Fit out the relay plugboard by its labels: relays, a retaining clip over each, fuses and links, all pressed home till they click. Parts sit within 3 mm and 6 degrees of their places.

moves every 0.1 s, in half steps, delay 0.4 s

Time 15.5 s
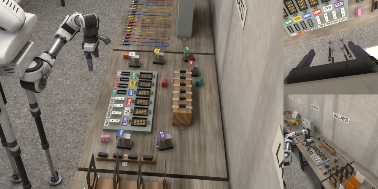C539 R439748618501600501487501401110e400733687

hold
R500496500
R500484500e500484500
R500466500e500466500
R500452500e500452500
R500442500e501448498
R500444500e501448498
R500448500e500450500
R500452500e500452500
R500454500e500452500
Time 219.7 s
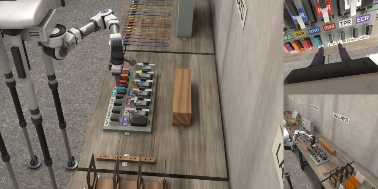C539 R467786632500600500492500400054e447739720

hold
hold
hold
hold
hold
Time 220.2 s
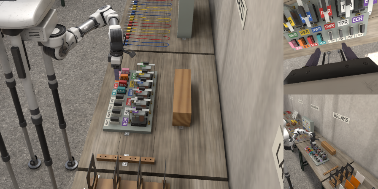C539 R467776632500600500492500400070e447734719

hold
hold
hold
hold
hold
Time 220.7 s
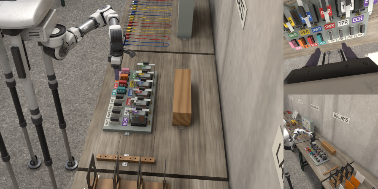C539 R467776632500600500492500400070e447734719

hold
hold
hold
hold
hold
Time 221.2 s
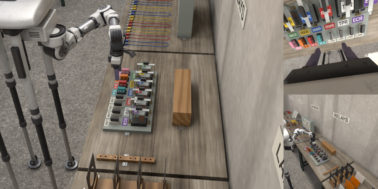C539 R467776632500600500492500400070e447734719

done
